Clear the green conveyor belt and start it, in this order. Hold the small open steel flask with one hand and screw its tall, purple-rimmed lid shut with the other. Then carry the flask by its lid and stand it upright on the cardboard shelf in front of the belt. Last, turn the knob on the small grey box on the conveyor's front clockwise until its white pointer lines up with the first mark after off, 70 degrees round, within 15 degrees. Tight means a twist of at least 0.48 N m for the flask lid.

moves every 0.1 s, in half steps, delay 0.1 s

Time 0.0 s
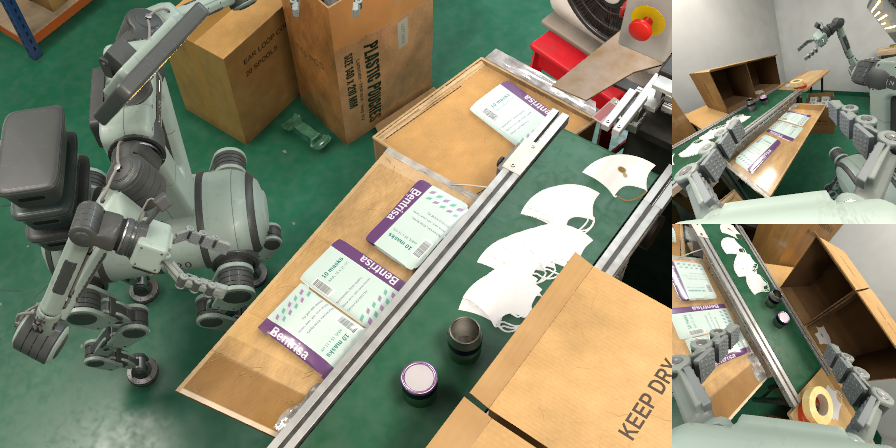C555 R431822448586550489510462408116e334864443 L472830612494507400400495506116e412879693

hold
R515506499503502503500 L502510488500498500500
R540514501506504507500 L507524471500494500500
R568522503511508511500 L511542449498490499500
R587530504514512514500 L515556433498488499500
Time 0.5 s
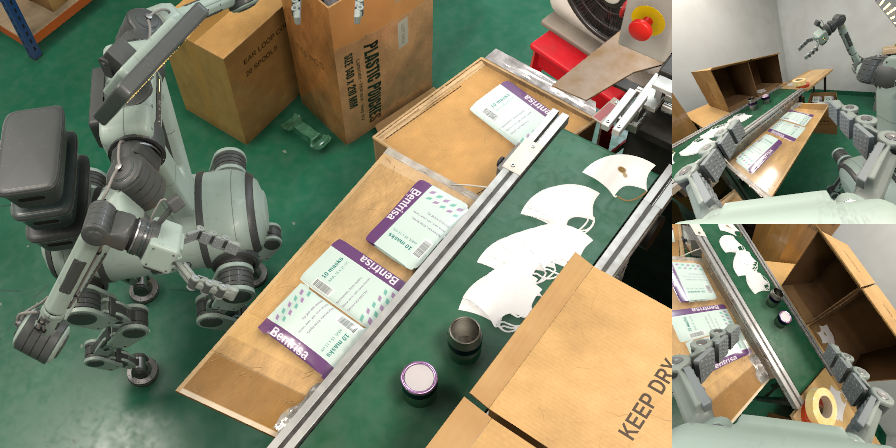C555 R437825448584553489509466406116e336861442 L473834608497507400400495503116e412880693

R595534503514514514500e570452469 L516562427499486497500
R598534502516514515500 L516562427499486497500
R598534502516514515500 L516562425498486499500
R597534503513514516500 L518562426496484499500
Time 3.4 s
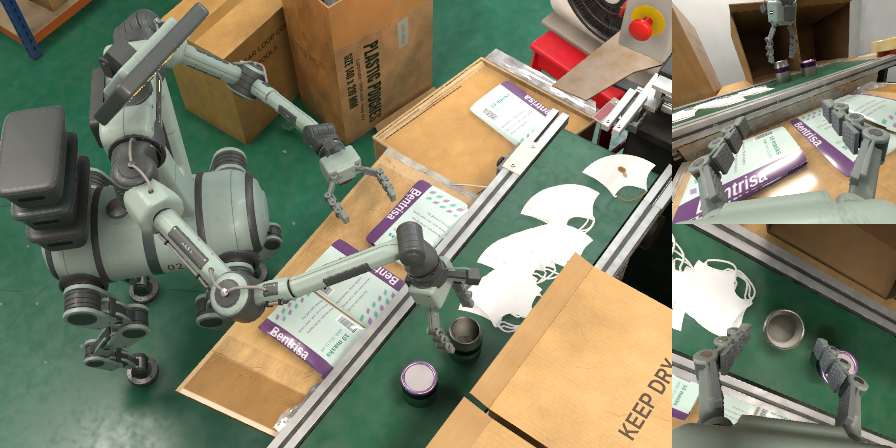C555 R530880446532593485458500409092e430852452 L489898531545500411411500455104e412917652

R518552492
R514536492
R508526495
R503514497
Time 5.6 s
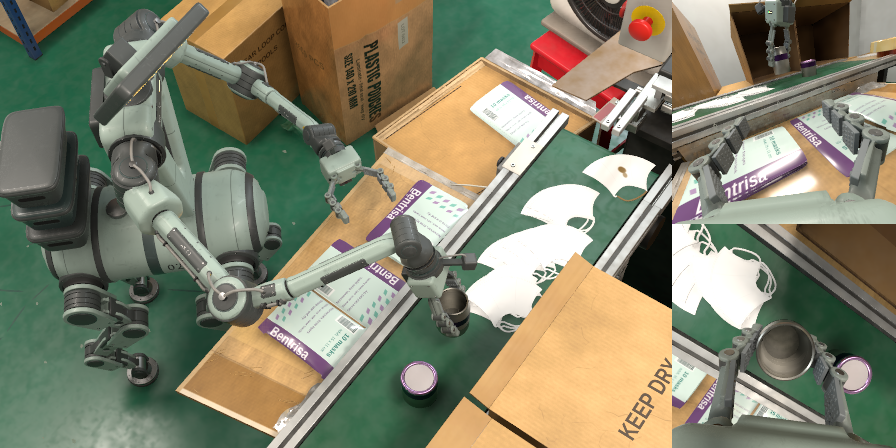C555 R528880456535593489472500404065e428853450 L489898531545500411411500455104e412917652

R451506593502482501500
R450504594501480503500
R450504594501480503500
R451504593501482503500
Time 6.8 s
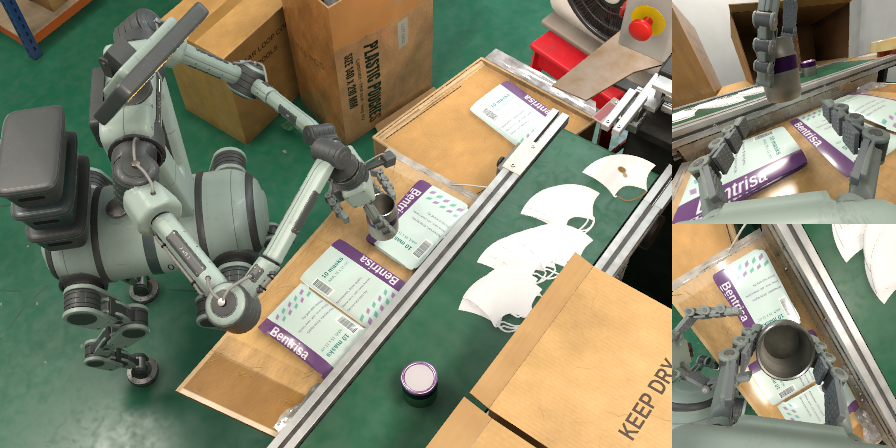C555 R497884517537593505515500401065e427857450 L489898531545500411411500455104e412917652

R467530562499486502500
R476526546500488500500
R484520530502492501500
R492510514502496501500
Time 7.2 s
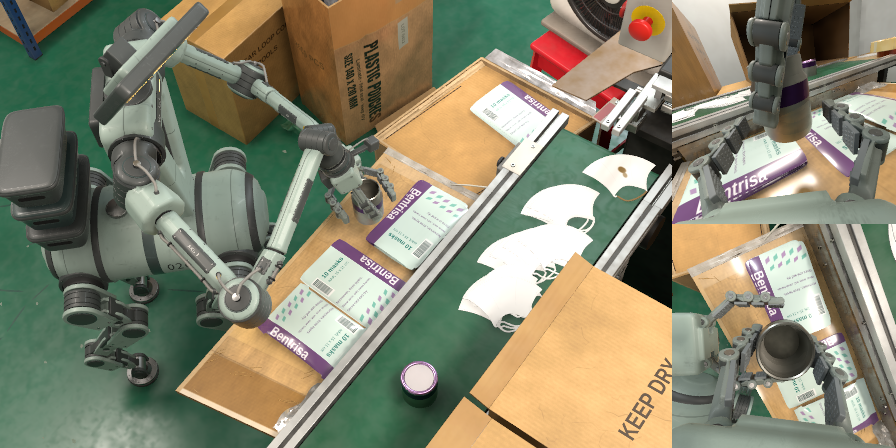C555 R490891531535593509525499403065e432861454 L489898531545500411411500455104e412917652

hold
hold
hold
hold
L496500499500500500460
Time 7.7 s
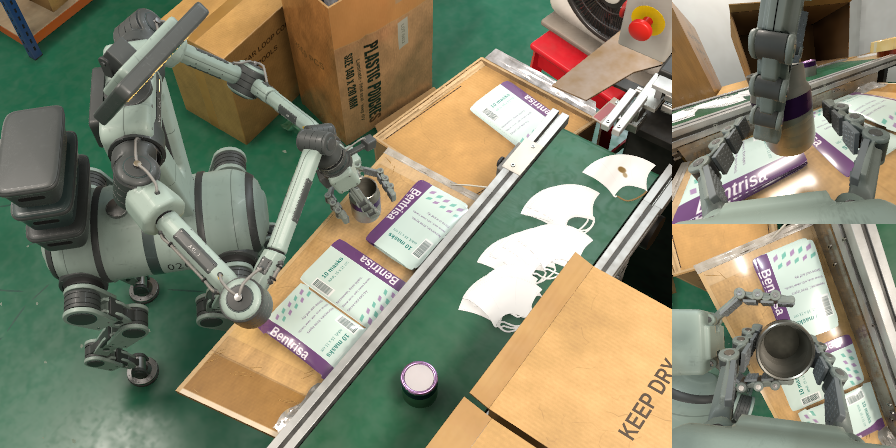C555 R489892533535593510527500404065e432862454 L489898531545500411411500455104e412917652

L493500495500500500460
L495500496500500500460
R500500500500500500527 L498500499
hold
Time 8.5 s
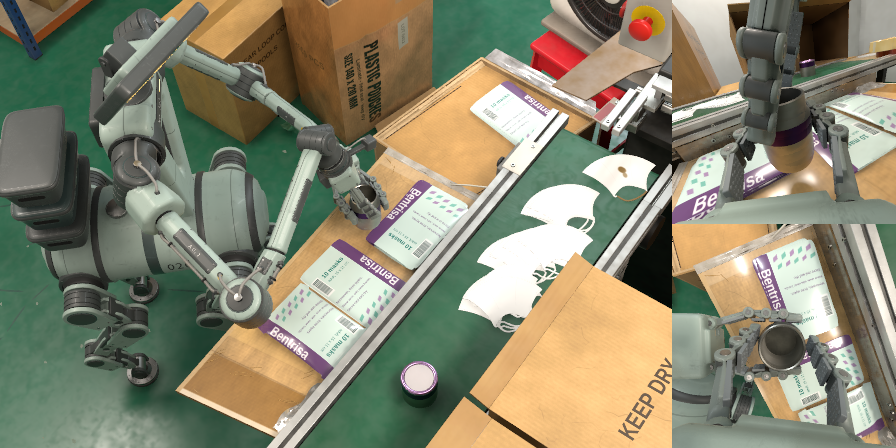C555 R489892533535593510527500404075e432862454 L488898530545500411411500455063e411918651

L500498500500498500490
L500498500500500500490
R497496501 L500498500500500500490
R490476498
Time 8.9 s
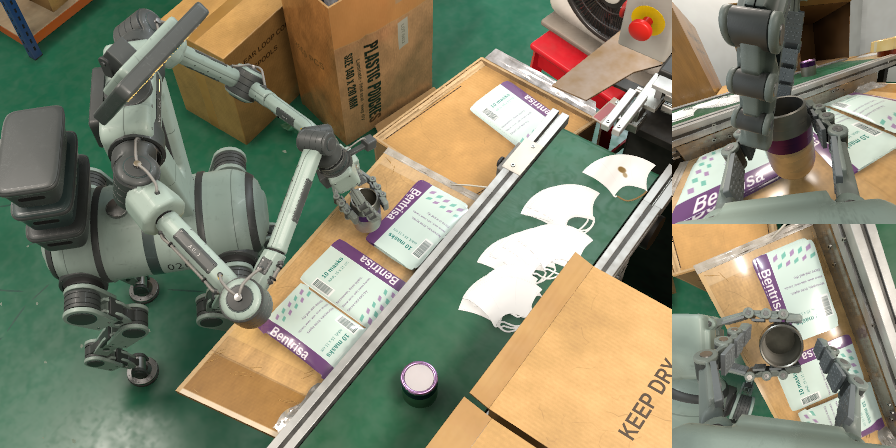C555 R489892533535593510527500404092e432861454 L488898530546500411411500454062e411919650

R481450493
R475428482
R475420471497496501500
R487440450490480503500
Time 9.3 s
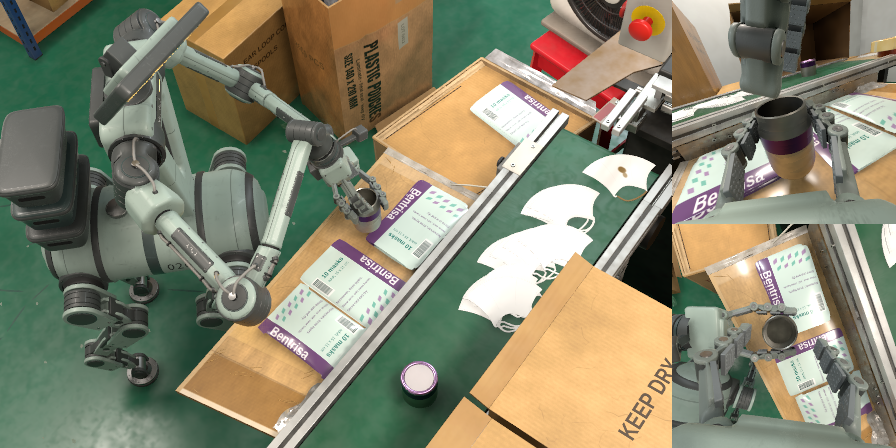C555 R484880530535593510527500404092e431858453 L488898530546500411411500454062e410919650

R502464430483462504500
R512484414483452506500 L500500500
R515492405481450505500
R519496402481452504500
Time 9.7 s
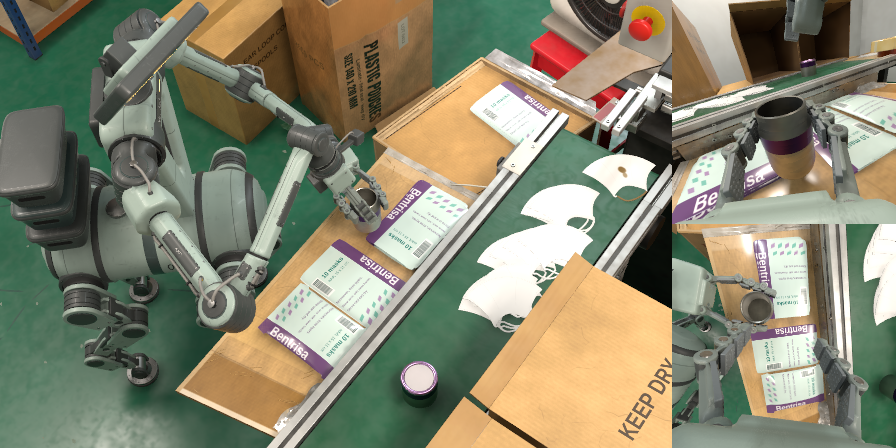C555 R485873514529595509554491417092e425853448 L488898530546500411411500454062e410919650

R518496404483452504500
R518494404483450504500
R518494404483450504500
R518494404485450505500
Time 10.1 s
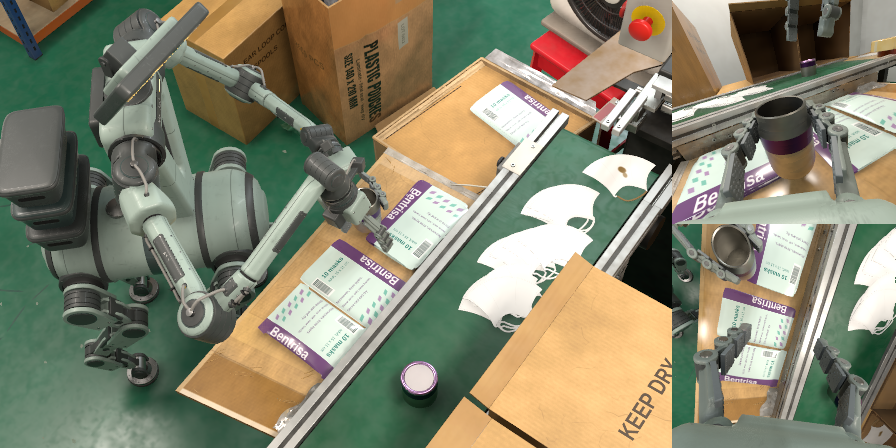C555 R489871492523597507582485444092e416852442 L488898530546500411411500454062e410919650

R521494403485450505500
R521494403487450506500
R518494404487450506500
R518494404487450506500
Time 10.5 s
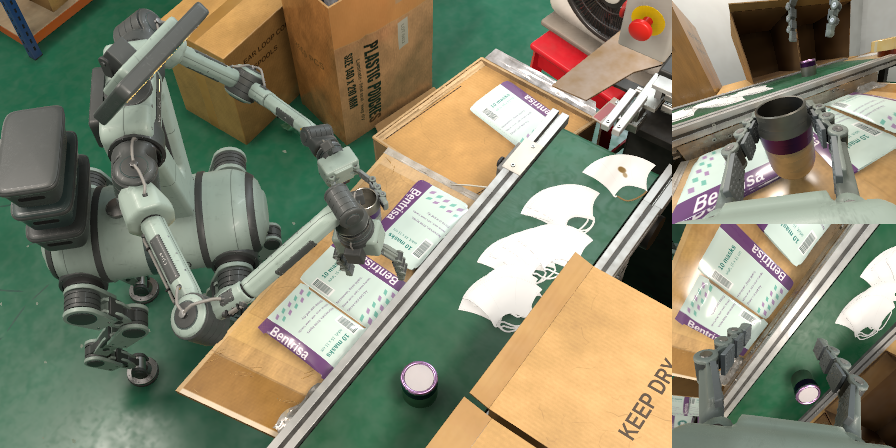C555 R493870471516599506597486481092e413851441 L488898530546500411411500454062e410919650

R520494405487450506500
R520496405489448506500
R520496405491448507500
R523498408491450507500
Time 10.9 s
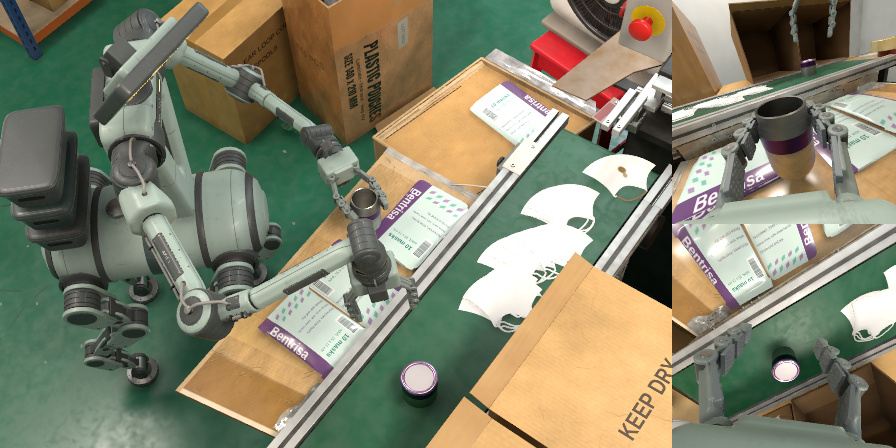C555 R497869449508600504597491520092e416850442 L488898530546500411411500454062e410919650

R529504415492450505503
R534514429492454505500
R537522448492460505500
R534522468494470504500
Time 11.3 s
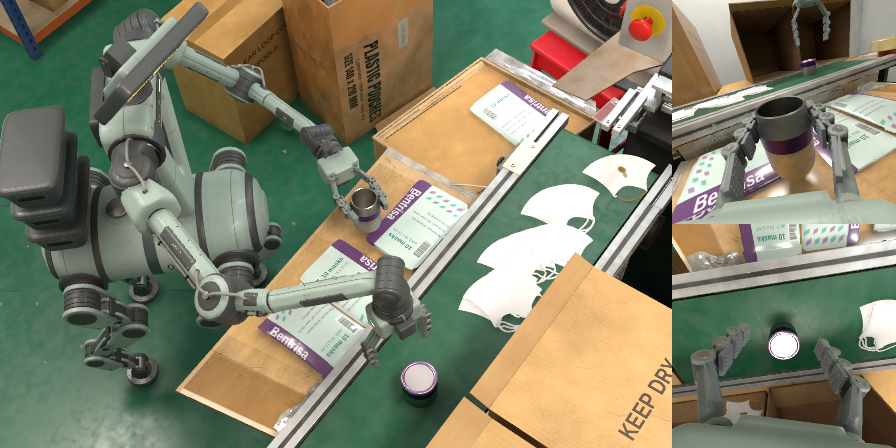C555 R503871432502600502584497554095e425846448 L488898530546500411411500454062e410919650

R525516480495480502500
R514508491496490499500
R507502498
hold
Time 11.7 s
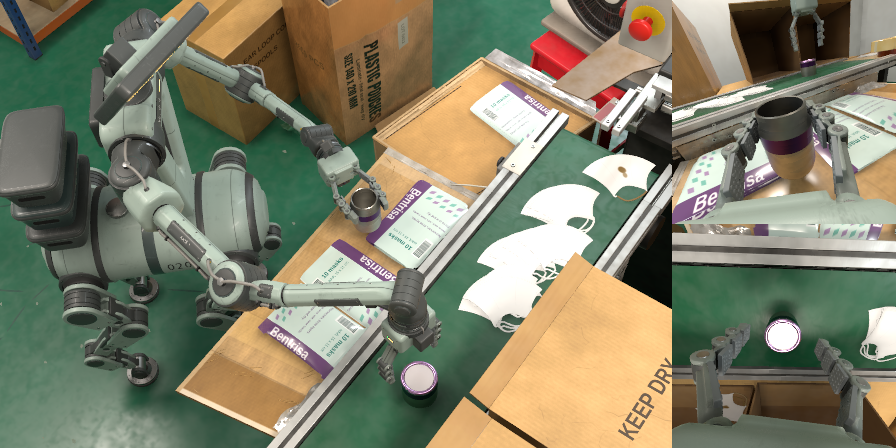C555 R507874428500600501576499564095e431843453 L488898530546500411411500454062e410919650

R502500501498500499500
hold
hold
R494500526501490498491
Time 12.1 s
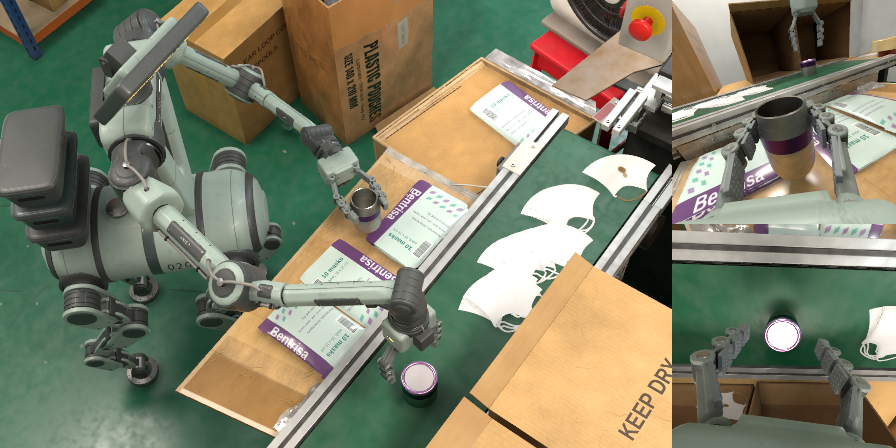C555 R507874428500600500576500565095e431843453 L488898530546500411411500454062e410919650

R486500553501480496500
R479500576503472493500
R475500593504466491500
R470500600504464491500e456514470
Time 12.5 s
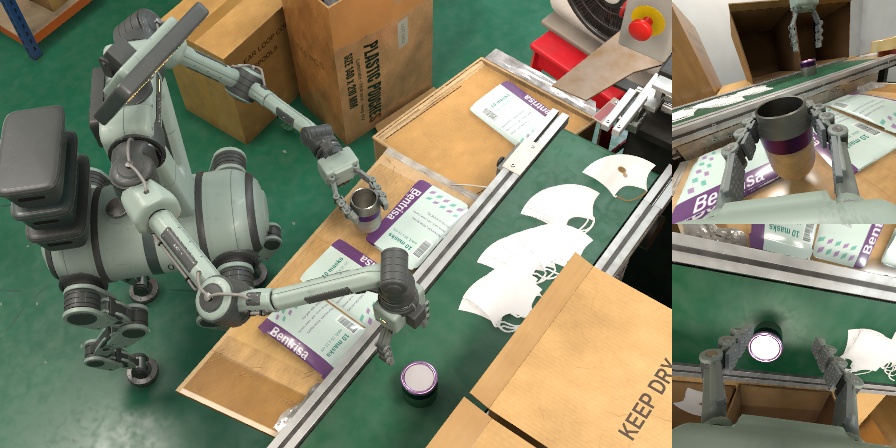C555 R504874441505600501564496576086e425848448 L488898530546500411411500454062e410919650

R471500602504464491500e464506477
R471500602503464493500
R472500601503462493500
R472500601504462491500
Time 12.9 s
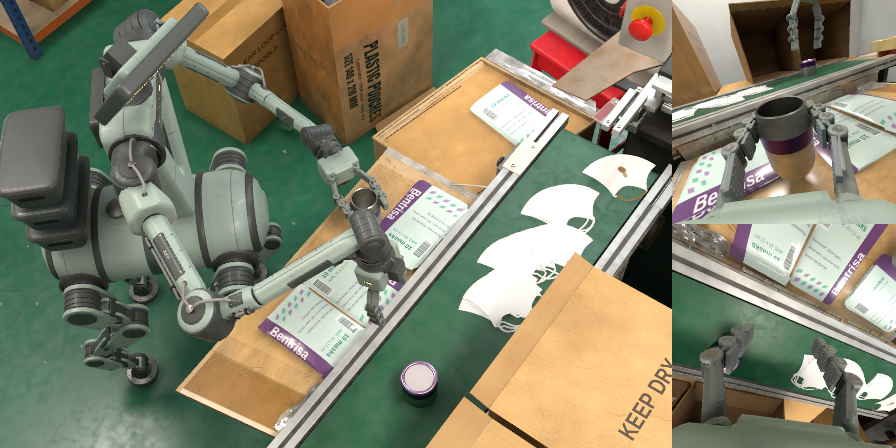C555 R498874463512599503541492591086e416850442 L488898530546500411411500454062e410919650

R471500602502464490500
R473500603502464490500
R474500601500462489500
R474500601500462489500
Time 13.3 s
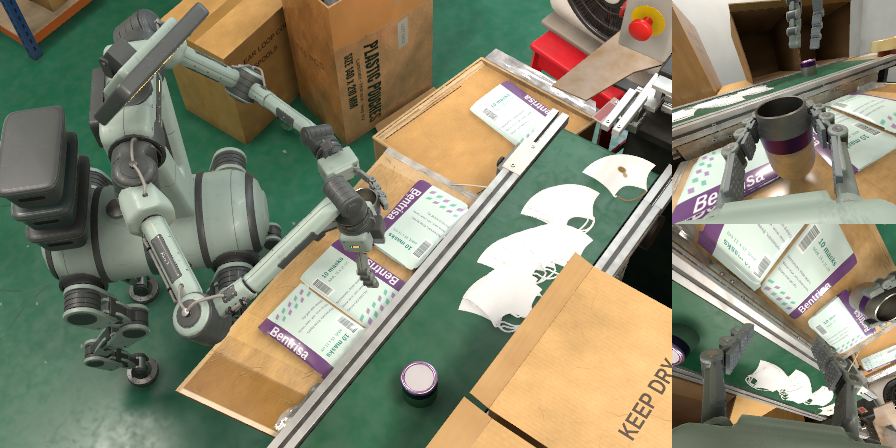C555 R492875485518598507514490599086e414851441 L488898530546500411411500454062e410919650

R471500602498464489500
R471500602498464489500
R472500601498464489500
R474502601496464488500e536500523
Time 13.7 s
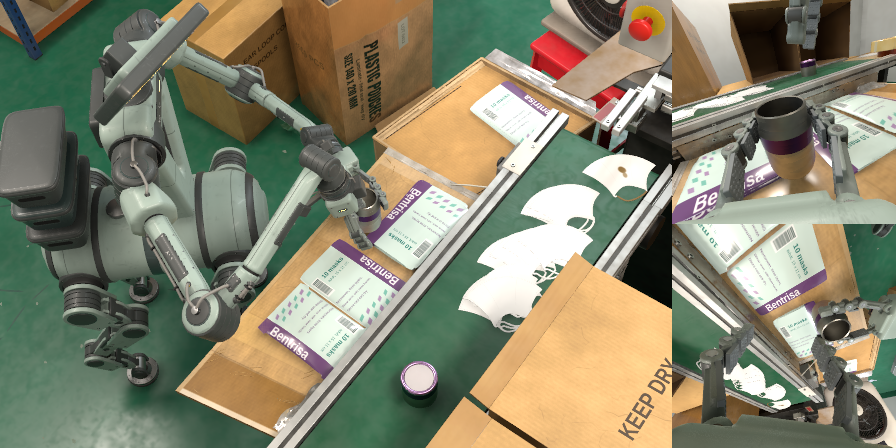C555 R485875507525596511485493599086e418853443 L488898530546500411411500454062e410919650

R477506598496466488500e539500526
R486526585495472490500
R497550568497478492500
R511568543500488496500
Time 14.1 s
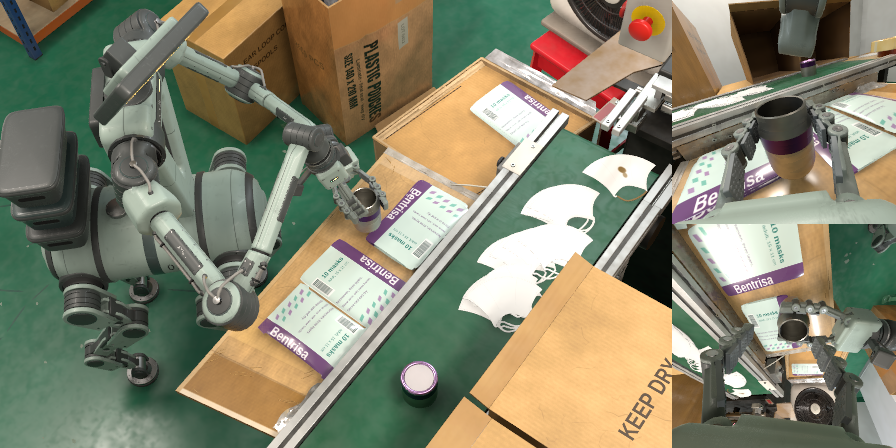C555 R482879527531594513462500593086e426854449 L488898530546500411411500454062e410919650

R519574522
R522572511
R521564508
R517550507
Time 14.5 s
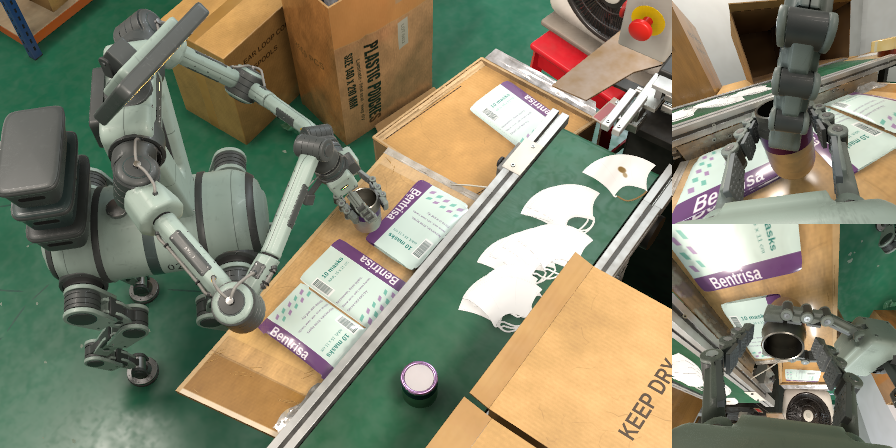C555 R486895532531594514459500591086e429860451 L488898530546500411411500454062e410919650

R511536504500500500460
R506518502500500500460
R502504501500500500460
hold
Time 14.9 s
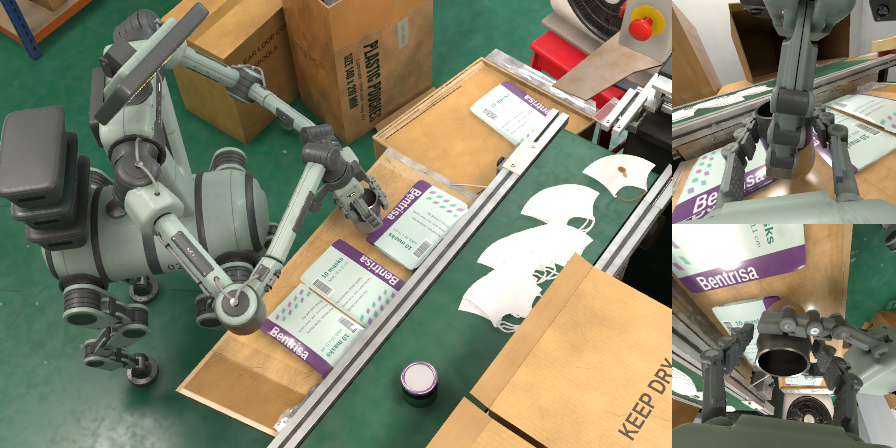C555 R488901533531594514459500591084e429863452 L488898530546500411411500454062e410919650

R498500499500500500460
R500500500500500500460
R500500500500500500490
R500500500500500500490
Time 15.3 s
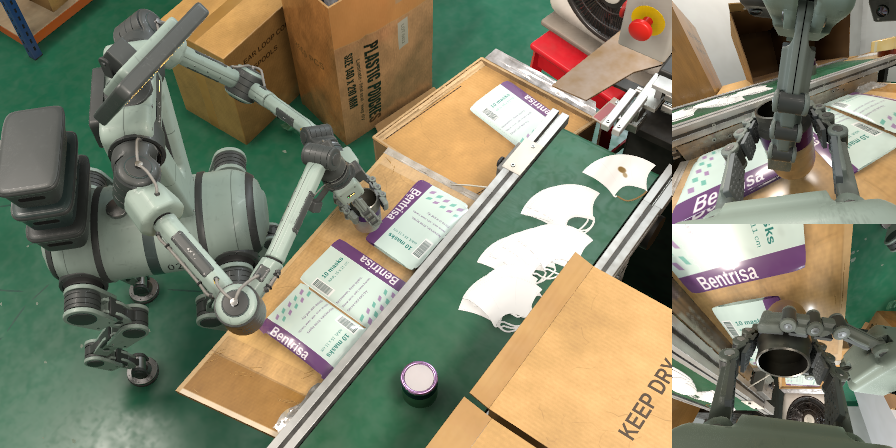C555 R488901533531594514459500591064e429863452 L488898530546500411411500454062e410919650

R498500499500500500490
hold
R500500500
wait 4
L500500500500502500521
hold
L500500500500500500500
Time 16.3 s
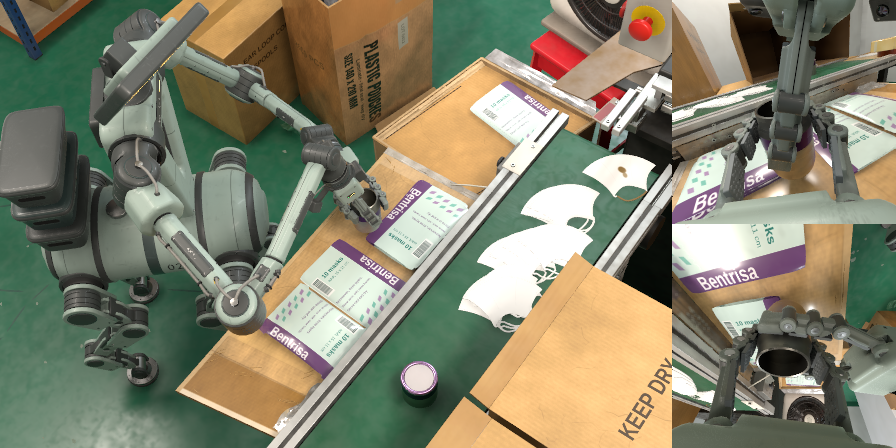C555 R488901533531594514460500591064e429863452 L488898530546500411411500454062e411919651

hold
hold
hold
hold
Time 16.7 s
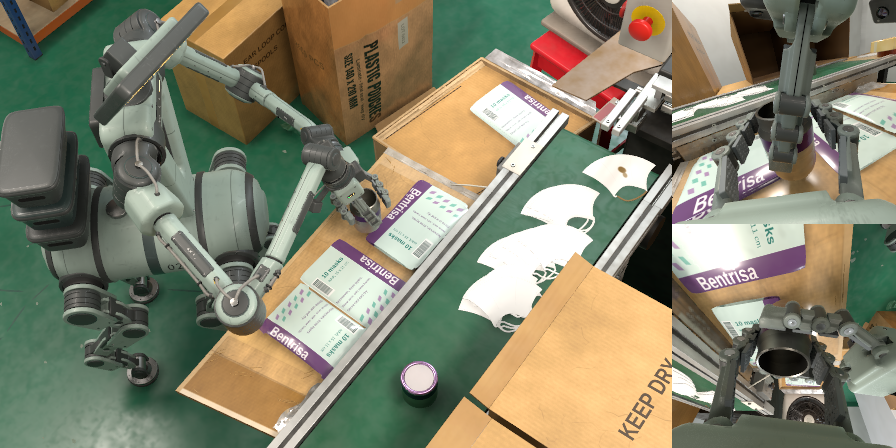C555 R488901533531594514459500591064e429863452 L488898530546500411411500454083e411919650

hold
R500490500
R500478500
R500468500
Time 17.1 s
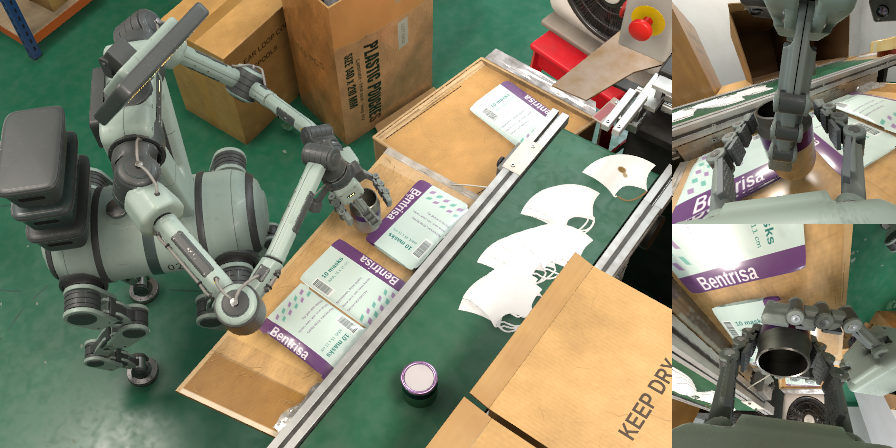C555 R488901533531594514459500591064e429863452 L488898530546500411411500454084e411919651

R500462500
R500468500
R500478500
R501488498
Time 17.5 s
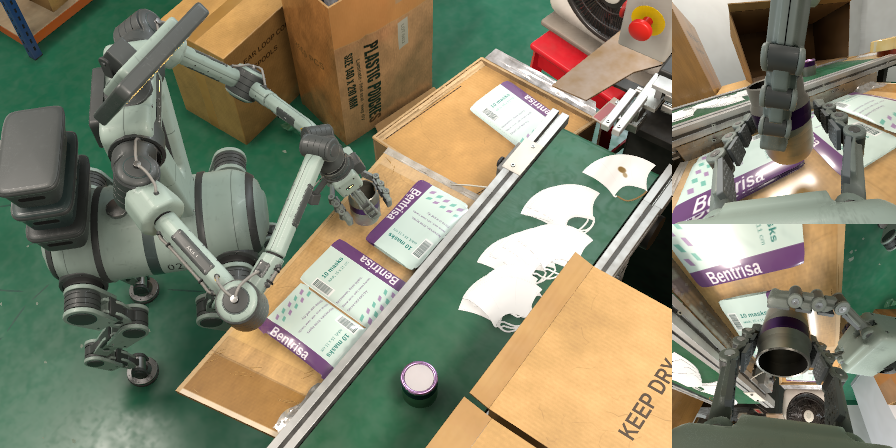C555 R488894533531594514459500591064e430861453 L488898530546500411411500454084e411919651

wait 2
L500500500500500500460
L500498500500500500460
L500498500500500500460
hold
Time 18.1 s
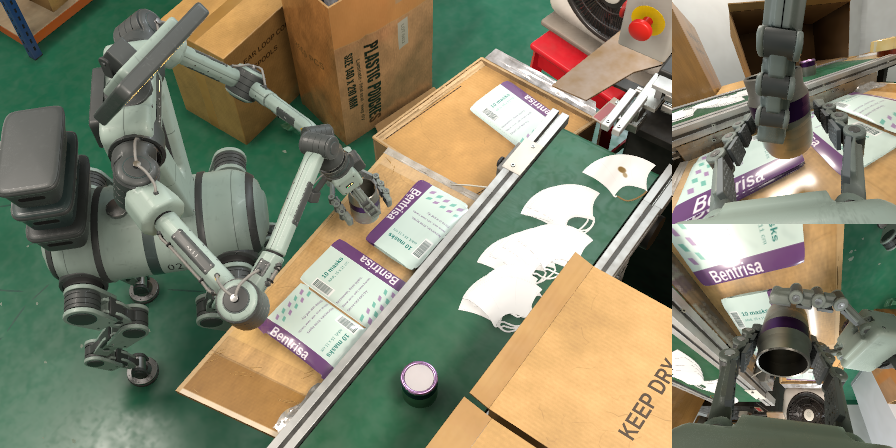C555 R488892533531594514459500591064e431860453 L488898530546500411411500454084e411919651

hold
L500500500500500500460
L500500500500500500460
L499500502500500500490
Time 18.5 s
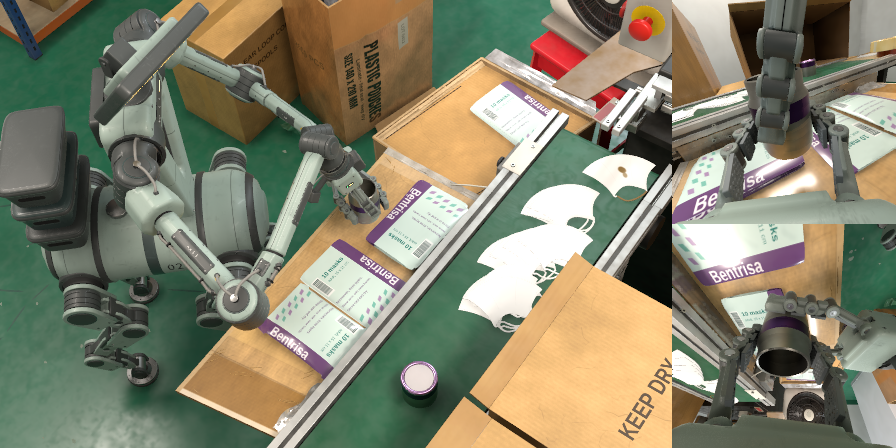C555 R488892533531594514459500591064e431860453 L488898530546500411411500454063e411919650

R499500502500500500528 L499500502500500500490
L500500500498500499490
hold
hold
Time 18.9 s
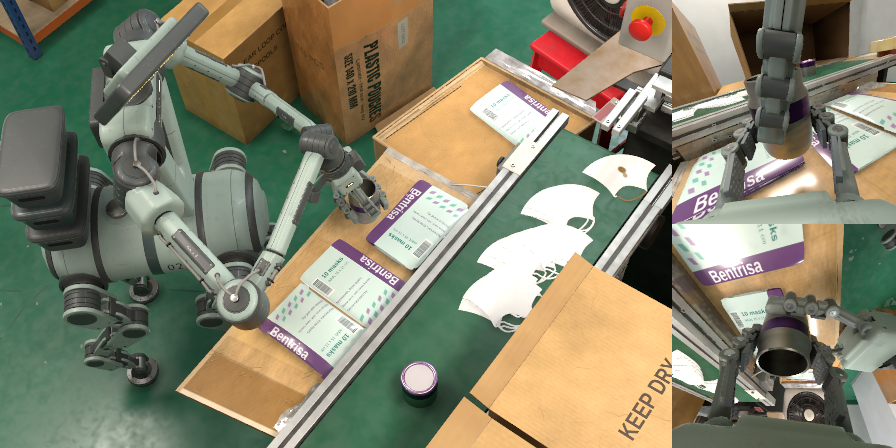C555 R488892533531594514459500591067e431860453 L488898530546500411411500454063e411919651

hold
hold
R498496499
R491474495
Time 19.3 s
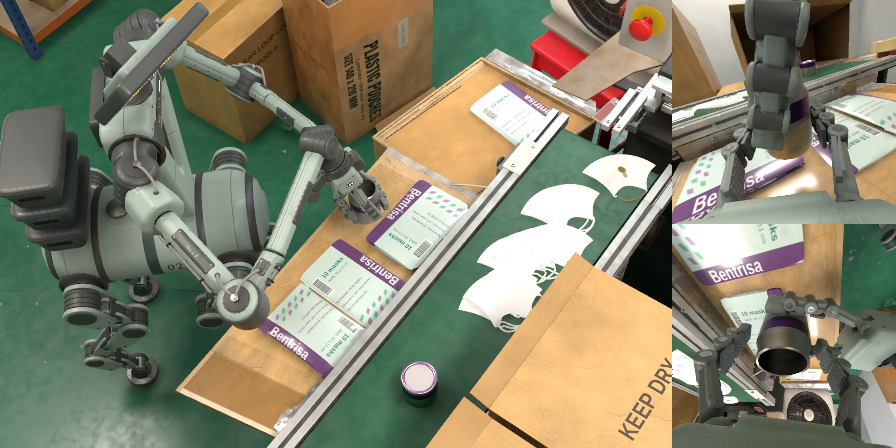C555 R488892533531594514459500591092e431860453 L488898530546500411411500454063e411919651

R483450489
R478428479
R477420465499502502500
R490438438502512505500
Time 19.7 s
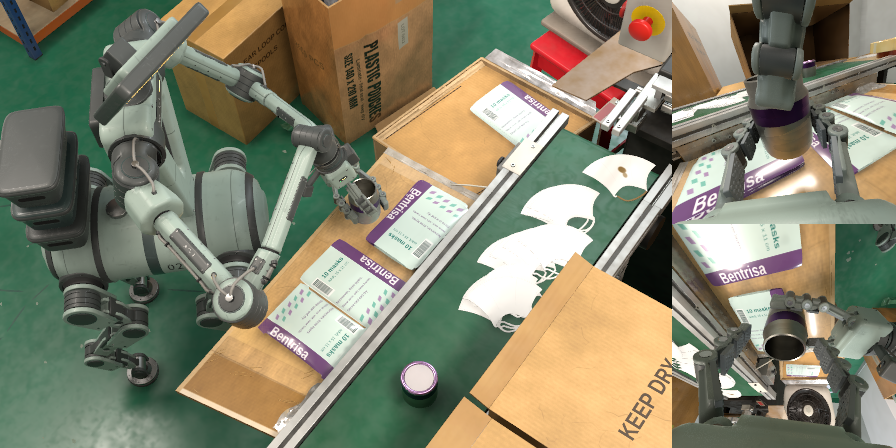C555 R485882531532594514459500591092e430856451 L488898530546500411411500454063e411919651

R504464412503524510500
R514482398502530511500
R516490397502530511500
R516494397501528509500
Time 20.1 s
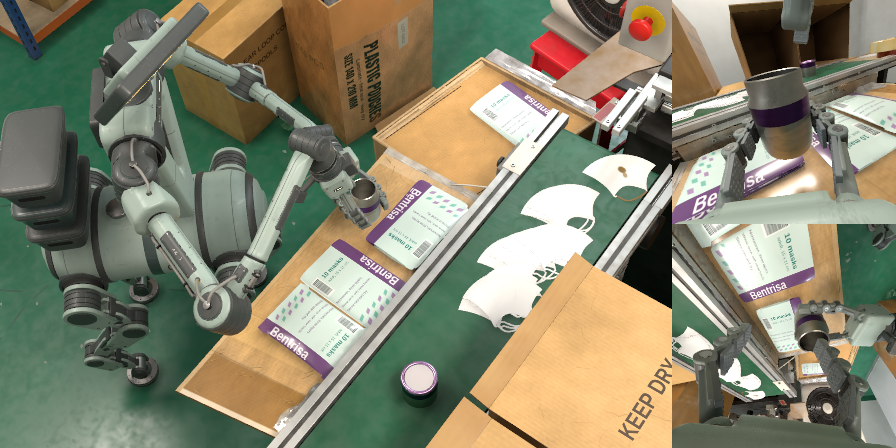C555 R484873513528595511474496596092e422852446 L488898530546500411411500454063e411919651

R516496397501528509500 L500500500
R518496398501528509500e467486481
R518496398499528508500e475488488
R516492397498528506500
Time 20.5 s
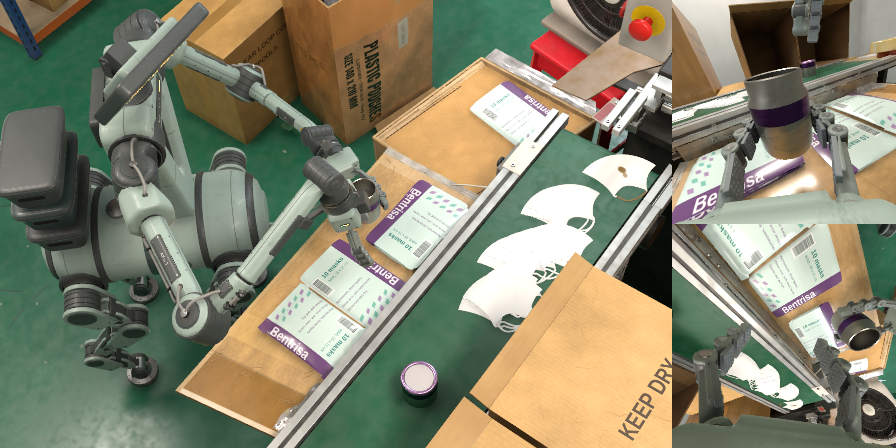C555 R488871490522597508495493600092e413850441 L488898530546500411411500454063e411919651

R516494397498528506500
R519494396497530507500
R518494398497530507500
R518494398498528506500
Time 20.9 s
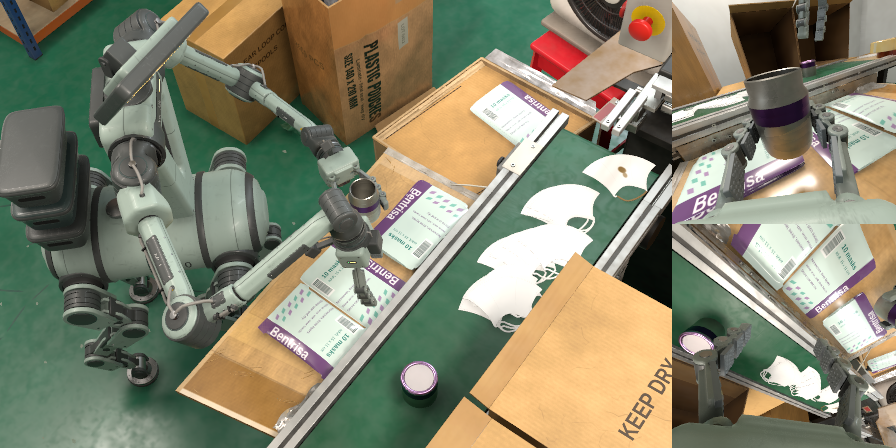C555 R492870467518598503517494598092e410850439 L488898530546500411411500454063e411919651

R518496398498528506500
R522498399496530505500
R527502403494530504500
R534514417494528504500
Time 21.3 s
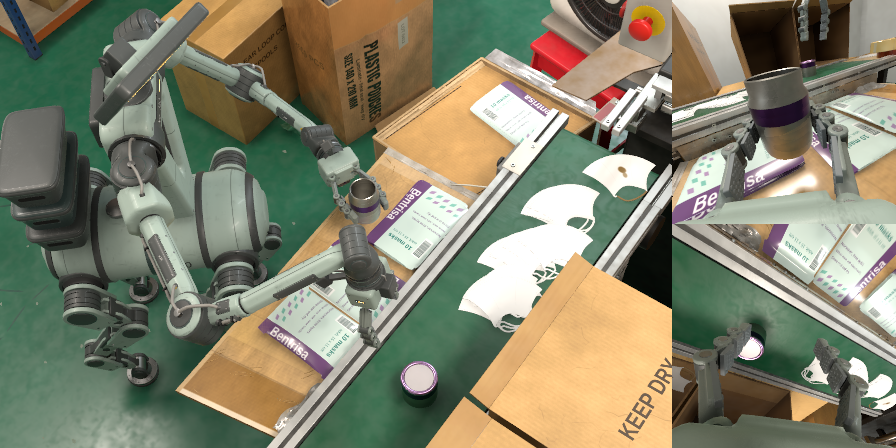C555 R496869444513599499539495592092e413849441 L488898530546500411411500454063e411919651

R542524435496524505500
R537522459495518502500
R526518478496512500500
R516510491496506499500
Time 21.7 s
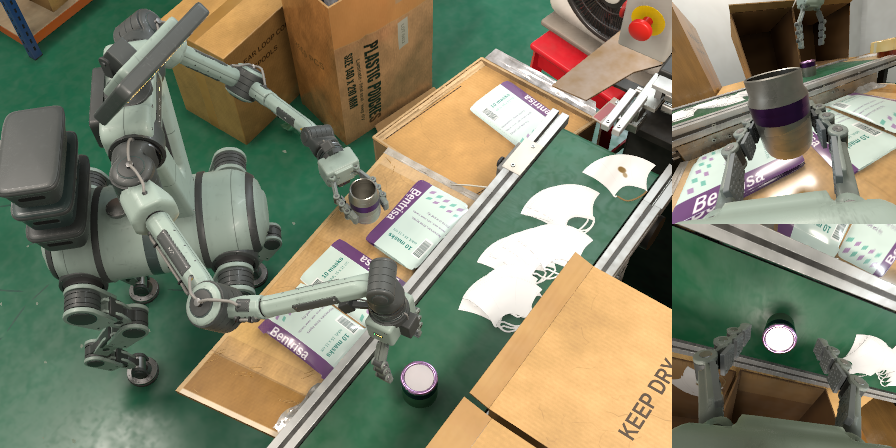C555 R503873429508600496555499583092e422847445 L488898530546500411411500454063e411919651

hold
R502500501
hold
hold
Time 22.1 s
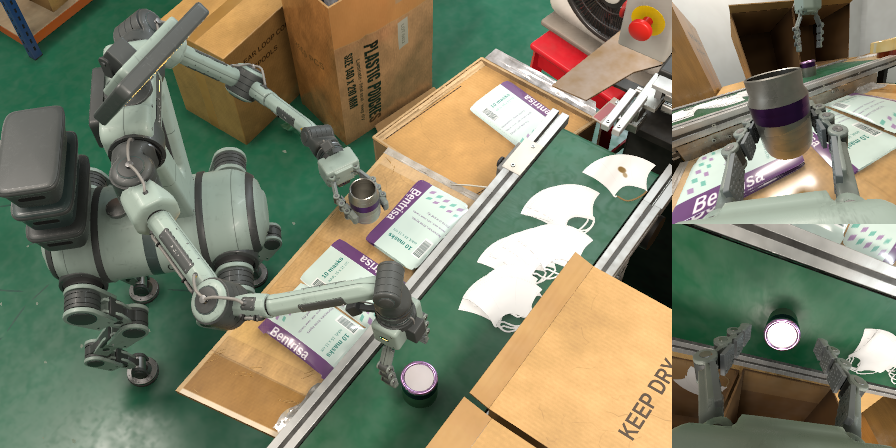C555 R505874428509599494557500582092e423848446 L488898530546500411411500454063e411919651

R509516493
R518534488
R523552485
R522560487
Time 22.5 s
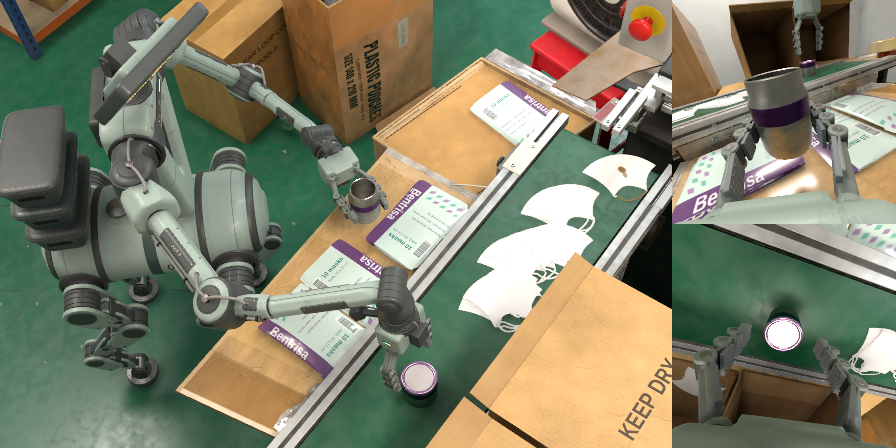C555 R507878427509599494557500582092e424848447 L488898530546500411411500454063e411919651

R514558491
R507550494
R503538497
R503526499
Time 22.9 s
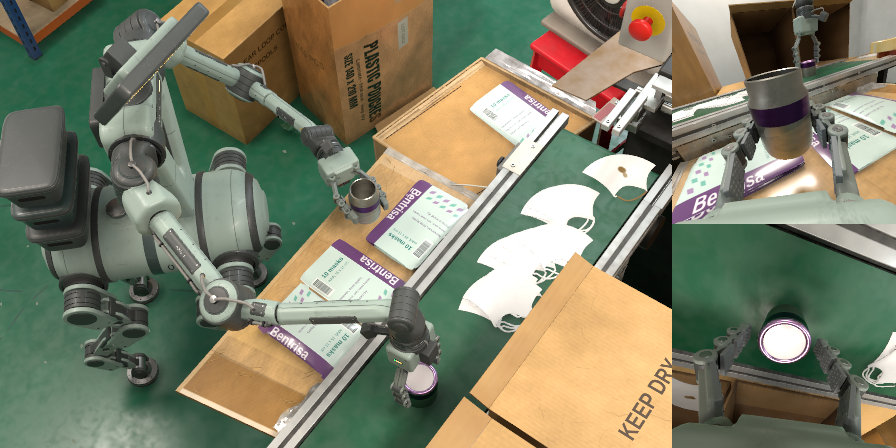C555 R510891424509599494557500582092e425852448 L488898530546500411411500454063e411919651

R500512500
hold
hold
R500500500500500500460
